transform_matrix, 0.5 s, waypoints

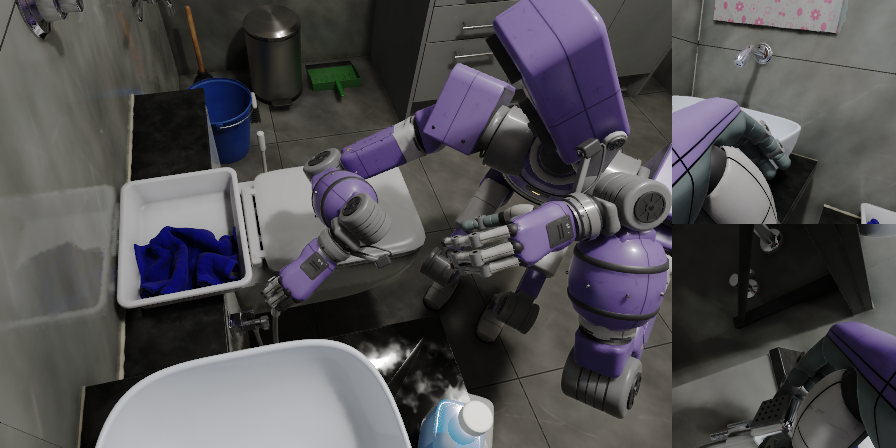R 587 -297 681, 15 -47 -87, 99 1 16, 30, tips 16 24 124, 20 69 125, 4 68 125, -12 68 121. L 468 -61 947, 25 -78 -57, -92 0 -40, 58, tips 15 -10 124, 21 -83 126, 4 -83 125, -12 -84 122. Camera 871 -15 1466, -49 -31 -81, -58 82 4
right matrix: 0.062 0.987 0.147 0.587 0.881 0.015 -0.473 -0.297 -0.469 0.159 -0.869 0.681; gripper: 0.030; thumb: 0.016 0.024 0.124; index: 0.020 0.069 0.125; middle: 0.004 0.068 0.125; ring: -0.012 0.068 0.121
left matrix: -0.308 -0.918 0.250 0.468 -0.623 -0.004 -0.782 -0.061 0.719 -0.397 -0.571 0.947; gripper: 0.058; thumb: 0.015 -0.010 0.124; index: 0.021 -0.083 0.126; middle: 0.004 -0.083 0.125; ring: -0.012 -0.084 0.122

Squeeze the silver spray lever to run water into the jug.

right matrix: -0.136 0.971 0.195 0.522 0.940 0.189 -0.285 -0.299 -0.314 0.145 -0.938 0.674; gripper: 0.015; thumb: 0.017 0.063 0.107; index: 0.020 0.045 0.117; middle: 0.005 0.057 0.121; ring: -0.012 0.063 0.120
left matrix: -0.336 -0.918 0.210 0.467 -0.593 0.033 -0.804 -0.079 0.732 -0.395 -0.556 0.932; index: 0.021 -0.084 0.126
